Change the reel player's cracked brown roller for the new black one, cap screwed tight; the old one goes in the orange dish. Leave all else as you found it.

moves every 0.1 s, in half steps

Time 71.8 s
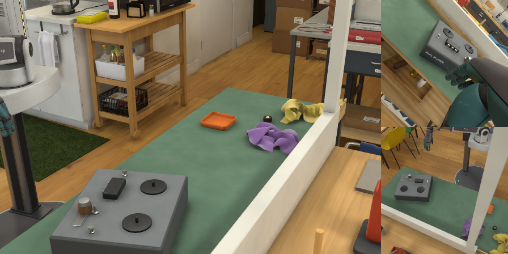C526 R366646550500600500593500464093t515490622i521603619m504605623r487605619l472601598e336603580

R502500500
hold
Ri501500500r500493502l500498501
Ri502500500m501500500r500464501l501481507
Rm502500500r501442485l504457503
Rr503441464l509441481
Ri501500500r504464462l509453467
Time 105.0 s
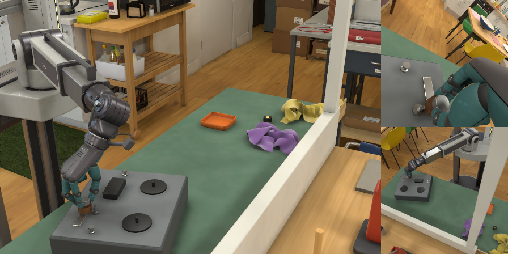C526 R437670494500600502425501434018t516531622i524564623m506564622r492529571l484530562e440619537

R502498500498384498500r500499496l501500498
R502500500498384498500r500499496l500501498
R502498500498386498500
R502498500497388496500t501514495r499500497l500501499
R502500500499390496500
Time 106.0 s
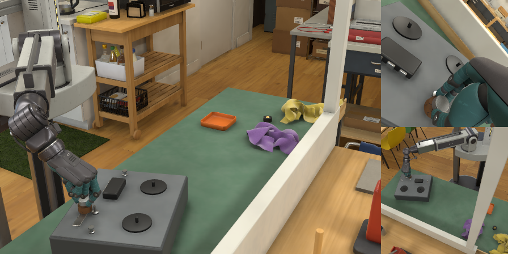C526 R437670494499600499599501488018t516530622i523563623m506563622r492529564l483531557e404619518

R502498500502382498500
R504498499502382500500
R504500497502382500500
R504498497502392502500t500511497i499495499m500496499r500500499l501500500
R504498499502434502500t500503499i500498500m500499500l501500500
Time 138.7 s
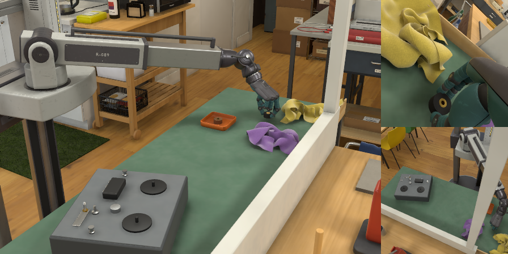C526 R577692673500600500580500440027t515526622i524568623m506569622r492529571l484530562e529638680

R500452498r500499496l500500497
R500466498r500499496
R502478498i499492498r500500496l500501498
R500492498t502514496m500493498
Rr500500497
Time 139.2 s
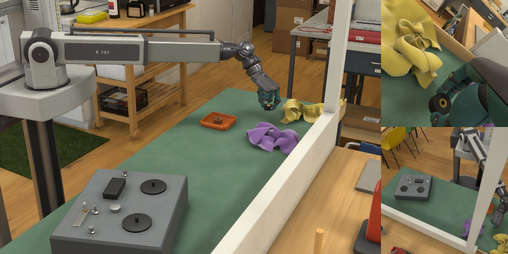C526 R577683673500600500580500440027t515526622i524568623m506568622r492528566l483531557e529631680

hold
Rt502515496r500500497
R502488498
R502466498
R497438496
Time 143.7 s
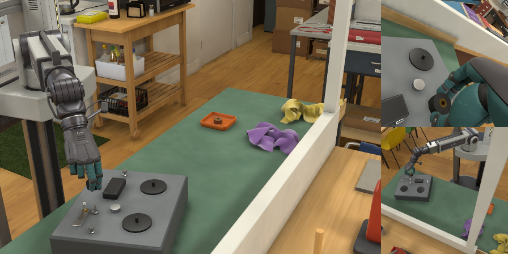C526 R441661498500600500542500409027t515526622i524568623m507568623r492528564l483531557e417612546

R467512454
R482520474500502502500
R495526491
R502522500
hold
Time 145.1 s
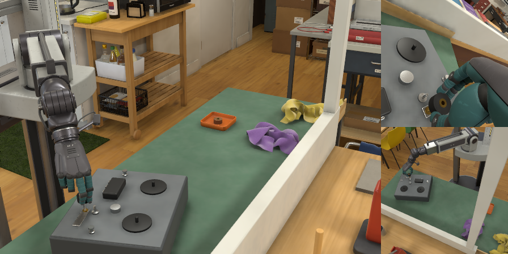C526 R437666494500600500541500409027t515526622i524568623m507568623r492528564l483531557e414616540

R502504500
R502506500
R502506500
R502506500
R502506502
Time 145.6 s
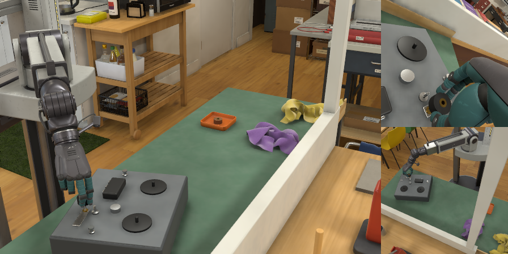C526 R437667493500600500541500409027t515526622i525568623m506569623r492529564l483531557e414618540

R502506502
R502506500
hold
R502502500
hold
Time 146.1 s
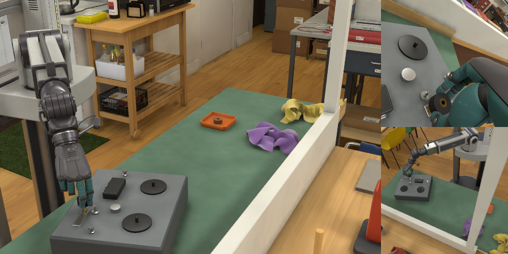C526 R437668494500600500541500409027t515527622i525568623m506569623r492529564l483531557e414618540

hold
R502506500
R502512500
R504514499
R504516499t502515496i498492499m500491497
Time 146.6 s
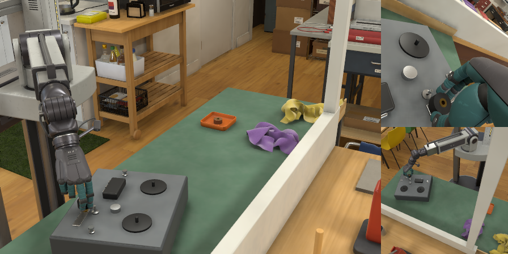C526 R437670494500600500541500409027t515527622i525568623m506569623r492529564l483531557e414620540

R502516500
R502516500t502511497i499494499m500494498r500500499
Rt500504499i500498499m500498499l501500500
Rt499500500i501500500m500501500r499500500l499500500
Ri500501500r499500500l499500500
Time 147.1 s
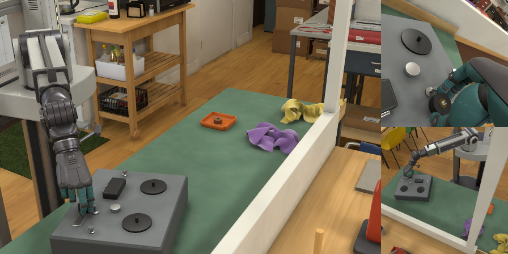C526 R437673494500600500541500409029t515525622i524568623m506569623r492529564l483531556e414622540

Rt500500499i500501500m500501500r500500499l500500501
Rt500499500i500501500m500501500r501500500l501500500
Rt500497500i500503500m500503500
Rt500493500i500507500m500506500r500500503l500500502
Rt501494500m500506500l501499506
Rt501497500r499502509l500500510
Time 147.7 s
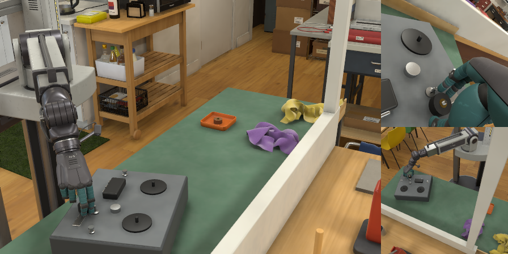C526 R437674494500600500541500409042t515519622i524575623m506575623r492529567l482531559e414623540

Ri499501500l500500505
Rr500501504l500502508
Rr500501503
Rr500501503l500501505
Rr499501503
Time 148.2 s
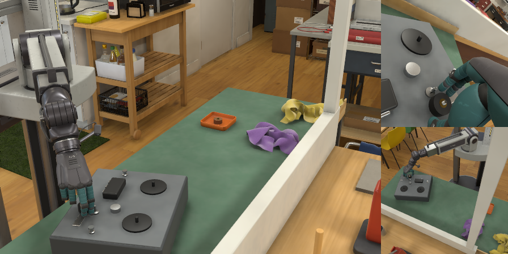C526 R437674494500600500541500409044t515518622i524576623m506577623r492531576l482532568e414622540

Rl500501502
hold
R502498500
R502480500
R506464499
R529468502
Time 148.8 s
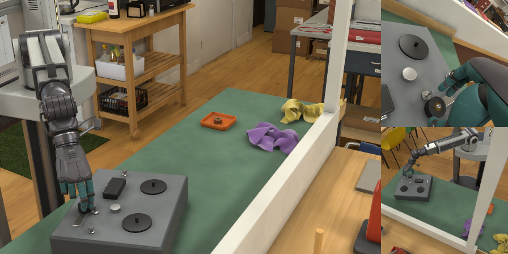C526 R438668494500600500541500409044t515518622i523576623m506577623r491532579l482532570e414619540

R555478502
R573488503
R578498505
R559508503
R533516501
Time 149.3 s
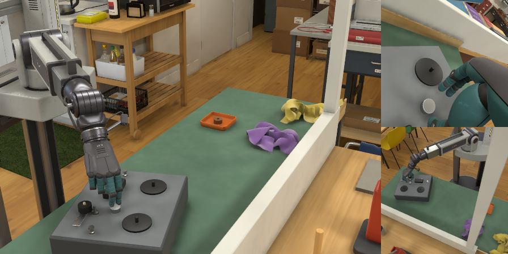C526 R454667495499600500541501409044t515518622i523576623m506577623r491532579l482532570e428617540

R512512500
hold
R502500500
hold
R502504500t500502500i500496500m500498500
R502516500t500501500
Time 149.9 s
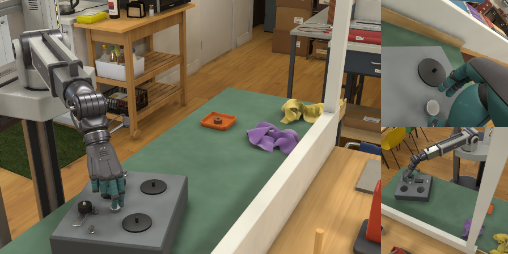C526 R456669495500600500541500409041t515519622i523574623m506576623r491532579l482532570e429619540

R500528500t500505499i500495499m500497499r500499498l501500500
R500530500t500501500i500499500m500498500r500500499
R502526500m500499500
R502514500t500505500i500498500m500497500r500499498l501500500
Rt500501500i500501500m500499500r500499500l500500501
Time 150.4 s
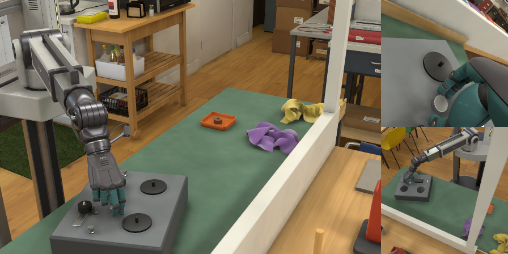C526 R456675495500600500541500409036t515522622i523572623m506573623r491532578l482532570e429624540

Rt500501500i500501500
Rt500501500i500497500m500499500
Rt500504500i500493500m500495500
Rr500500499
R502502500t500504500i500493499m500495500
Rt499504500i500493499m500495500
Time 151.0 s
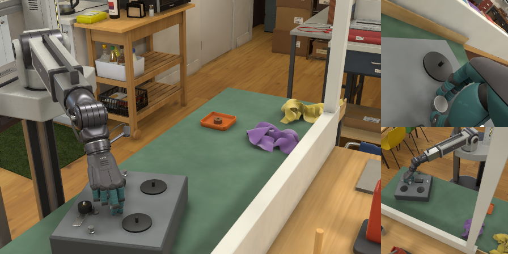C526 R456675495500600500541500409026t516526622i524566623m506568623r491531578l481532571e429624540

R502500500t499504500m500495500
Rt500499500i500502500m500495500
Ri500502500m500495500
Rt500504499i500498500m500499500
Rt500511497i499494499m500498498r500500497l501500498
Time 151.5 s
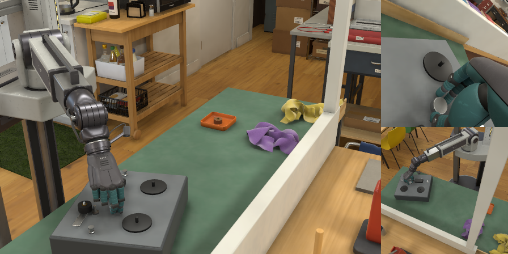C526 R456675495500600500541500409022t515526622i524564623m506561623r491531578l481532571e429624540

Rt500512497r500499496l502499496
R502498500t501509498m500497498r500499496
R502478500500496500500t501510498i499495499m500495499r500499496l502500496
R500458500500486500500t502511497i499494499m500495498r500499496l502500496
R494454499500464500500r500499496l501500496
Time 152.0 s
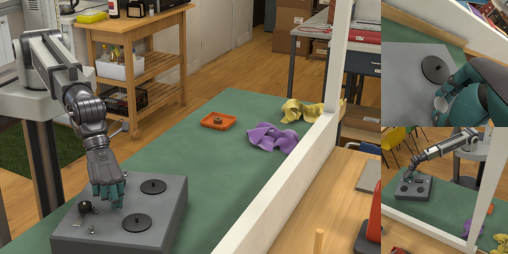C526 R455670495500600500546500411019t515529622i524562623m506563623r491530573l483531564e428620540

R486464498500440500500t502512497m500494498r500499496l501499496
R481478497500424500500t501513496i499493499m500494498r500499496l501499496
R477494497500418500500t501515495i499492498m500493497r500499496
R477500497502416498500r500499496l500500498
R477500497502416498500t502515495r500500496l500501499
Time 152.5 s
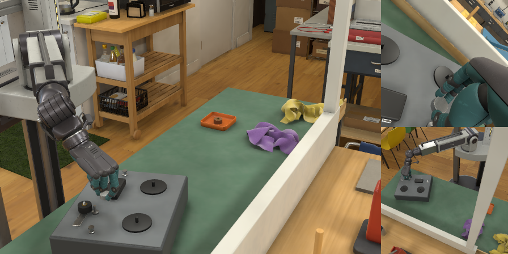C526 R450665495499600499592500461018t515529622i524562623m506562622r492528568l484530558e415616526

R477500497502416500500r500500496l500501499
R476502500502414500500
R478500499502414500500
R477500497502416500500
R477502497502416502500r500501497
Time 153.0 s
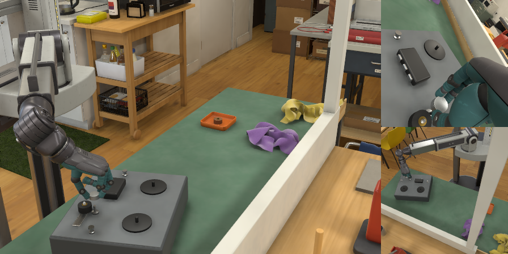C526 R443665494501600499592500540018t515529622i524562623m506562622r492528566l483531557e412616504

R480502499502418502500
R482500499502426502500
R484500498502436502500
R490506499500456502500
R496510501500476502500
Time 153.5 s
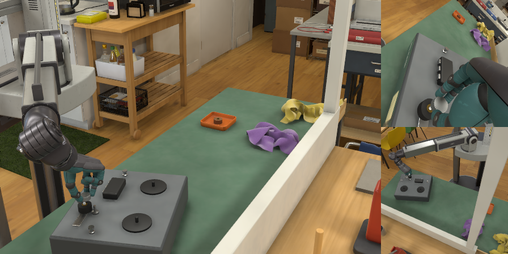C526 R438666494501600499551500586018t515529622i524562623m506562622r492529564l483531557e419616492

R500508500500490502500
hold
hold
hold
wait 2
R500500502
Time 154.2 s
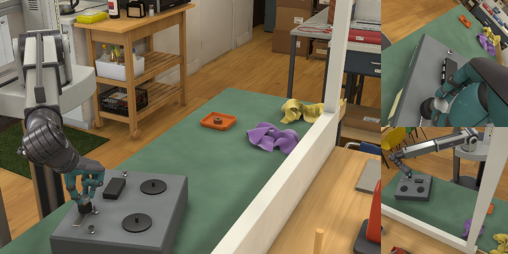C526 R438667494500600499547501588018t515529622i524562623m506562622r492529564l483531557e420617492

hold
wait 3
R500502500
hold
R500504502
R502504502
